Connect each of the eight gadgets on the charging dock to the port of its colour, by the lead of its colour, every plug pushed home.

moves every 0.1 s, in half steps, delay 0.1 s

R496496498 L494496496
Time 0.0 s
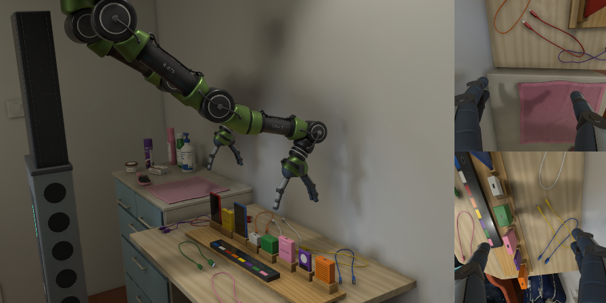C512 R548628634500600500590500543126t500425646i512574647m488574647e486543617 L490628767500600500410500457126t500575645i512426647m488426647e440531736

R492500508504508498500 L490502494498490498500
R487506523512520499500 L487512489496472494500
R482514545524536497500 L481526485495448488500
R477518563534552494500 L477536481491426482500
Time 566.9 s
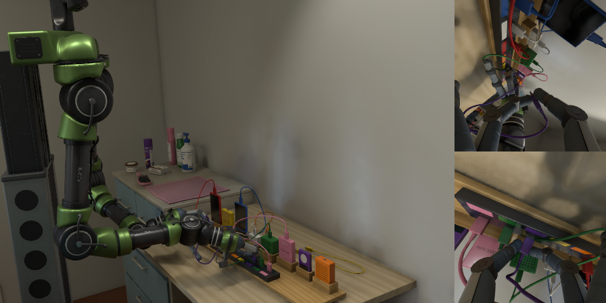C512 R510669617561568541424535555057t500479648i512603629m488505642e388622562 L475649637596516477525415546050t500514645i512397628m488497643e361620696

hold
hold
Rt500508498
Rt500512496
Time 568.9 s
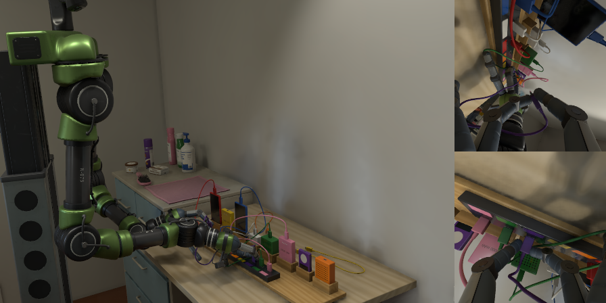C512 R509669617569564534433541561058t500480648i512605627m488505642e390622561 L475649637596516477525415546050t500514645i512397628m488497643e361620696

R500522502t500521490i500492508
R500520502
Rt500507498i500499500
Rt500510497i500499500
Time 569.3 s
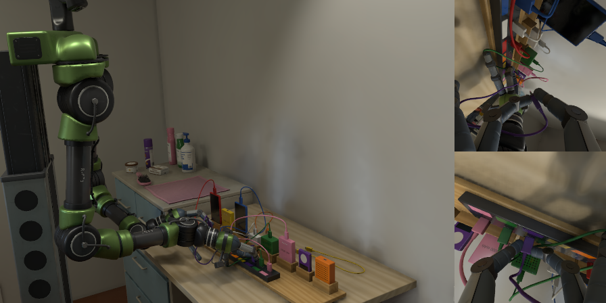C512 R509669617570564533433541562057t500481646i512604628m488506642e391622561 L475649637596516477525415546050t500514645i512397628m488497643e361620696

Rt500515496
Rt500520494i500497502
Rt500525491i500497503
Rt500528488i500496504
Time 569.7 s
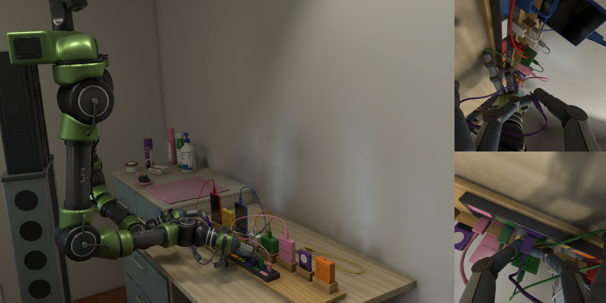C512 R509669617570564532433541562056t500481647i512604627m488506642e391622561 L475649637596516477525415546050t500514645i512397628m488497643e361620696

hold
R503522504492506489500
R505526503494502491500
R505530503
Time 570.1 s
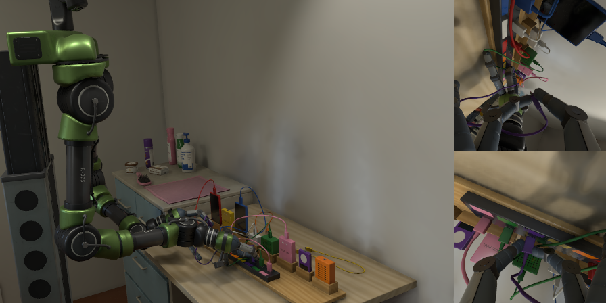C512 R509669617570563533434542562056t500484647i512605626m488507642e391622561 L475649636596516477525415546050t500514645i512397628m488497643e361620696

R501532504495512493500
R498532502t500504497i500496504
R501534504492508491500t500506496i500494505
R504534501t500510494i500493506
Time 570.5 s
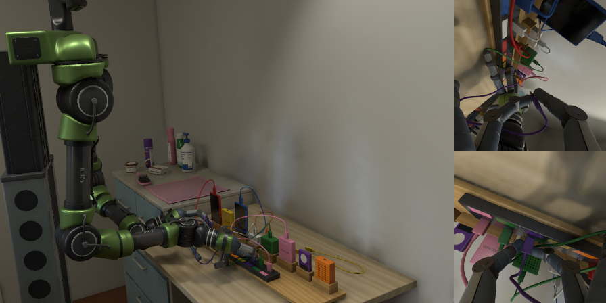C512 R509669617570564533434540563058t500480647i512605627m488505641e391622561 L475649636596516477525414546050t500514645i512397628m488497643e361620696

R504534501t500516492i500492507
R504530499t500522491i500492507
R502522500t500527489i500491508
R502516500
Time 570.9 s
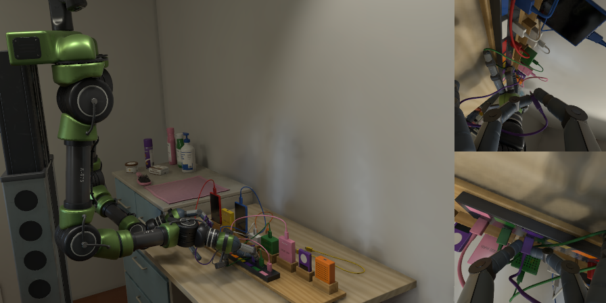C512 R509669618569564534433540563056t500482645i512605627m488506641e391622562 L475649637596516477525415546050t500514645i512397628m488497643e361620696

Rt500506500i500498501
Rt500510500i500498502
Rt500514499i500496503
Rt500520496i500495505
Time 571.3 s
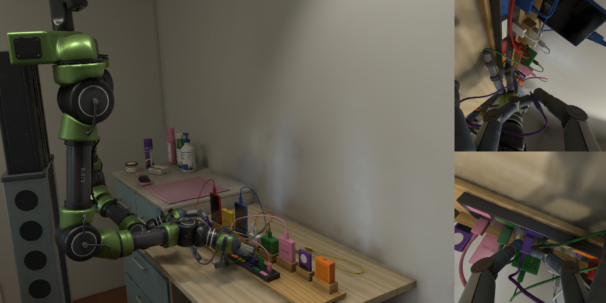C512 R509669617570564533434540563058t500480648i512605627m488505641e391622561 L475649637596516477525415546050t500514645i512397628m488497643e361620696

Rt500525491i500494506
R502518502t500527486i500492507
R502518502492506491500
Rt500506494i500498502
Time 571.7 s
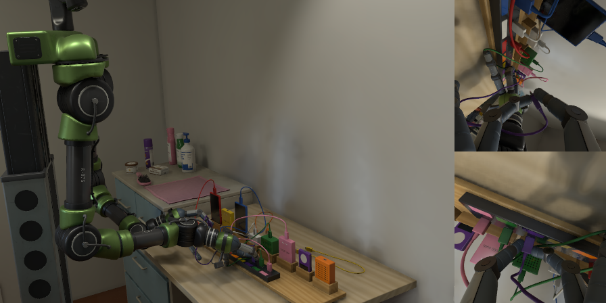C512 R509669617570563532434541563056t500483647i512605626m488507642e391622561 L475649637596516477525415546050t500514645i512397628m488497643e361620696

Rt500508493i500496503
Rt500511491
Rt500516491i500497502
Rt500521492i500495504
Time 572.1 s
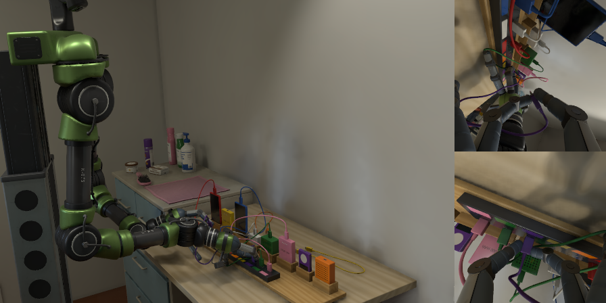C512 R509669618569564533433540563057t500481644i512605627m488505641e391622561 L475649637596516477525415546050t500514645i512397628m488497643e361620696

R504520499494506489500t500523494i500494506
R506526499497502492500
R504528499499506494500i500498502
R500530500497514494500i500497503
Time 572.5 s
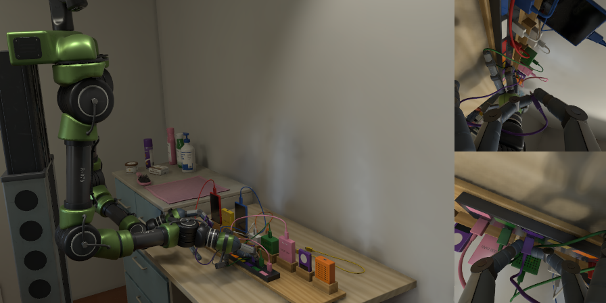C512 R510670617569563535433539563057t500482646i512605627m488506641e391622562 L475649637596516477525415546050t500514645i512397628m488497643e361620696

R500530500i500498502
R502532500493506493500i500498502
R504532499493500493500i500496503
R502532500493502495500i500497503 L502502502
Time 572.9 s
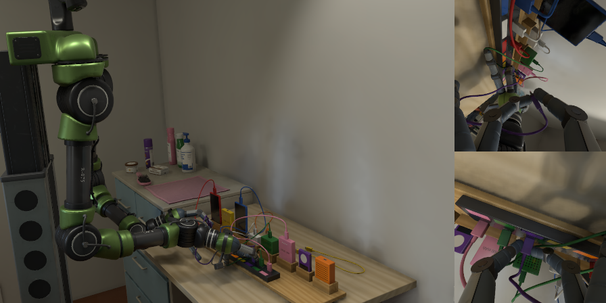C512 R510670617570563534434538565057t500482647i512606626m488506641e391622562 L475649637596516477525415546050t500514645i512397628m488497643e361620696

R502526500
R502516500
R502512500i500496503
Ri500499500
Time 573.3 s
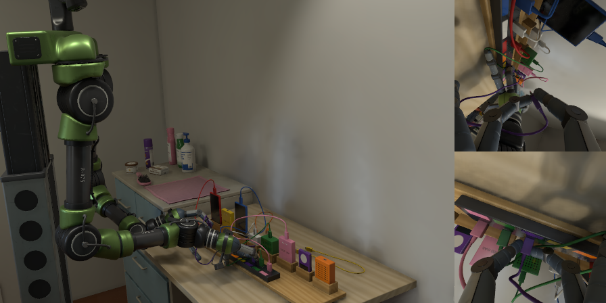C512 R510670617570563533435539565057t500482647i512606626m488506641e391622562 L475649637596516477525415546050t500514645i512397628m488497643e361620696

hold
Ri500495504
Ri500494506
Ri500492508
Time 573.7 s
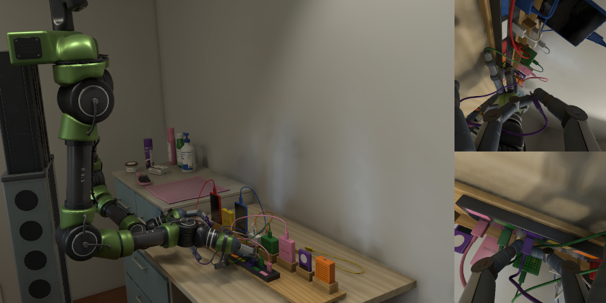C512 R510670617570563533435539565057t500482647i512606626m488506641e391622562 L475649637596516477525415546050t500514645i512397628m488497643e361620696

hold
Ri500497503
Rt500501499i500499501m500503501
Rt500502497i500501499m500514501
R502514500495502495500t500503496
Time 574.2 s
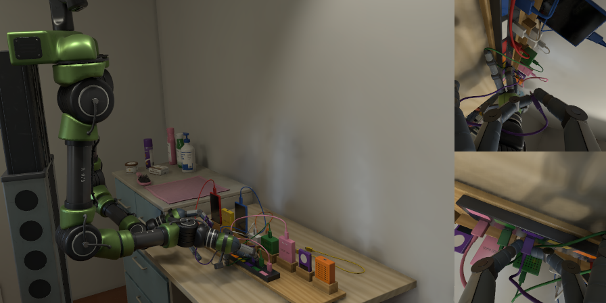C512 R510670617570563533435539565058t500481647i512606626m488507642e391622562 L475649637596516477525415546050t500514645i512397628m488497643e361620696

Rt500506496m500514501
Rt500507497m500513502
Rt500507499m500507502
Rt500506501m500504502
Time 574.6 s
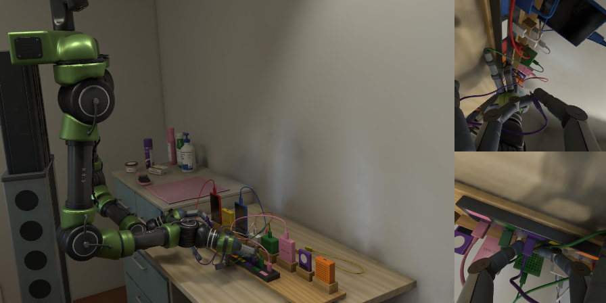C512 R510670617570563533435539566063t500483644i512608624m488519642e391622562 L476649637596516477525415546050t500514645i512397628m488497643e361620696

Rt500506503
Rt500505503
Rt500504502
Rt500502499
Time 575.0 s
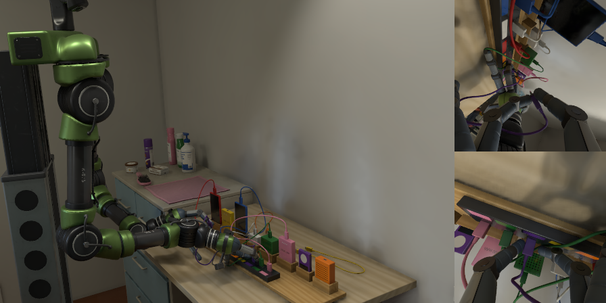C512 R510670617571563532436539566062t500484648i512608624m488519642e391622562 L475649637596516477525415546050t500514645i512397628m488497643e361620696

Rt500501496
Rt500498494
Rt500496494i500498501
Rt500498494
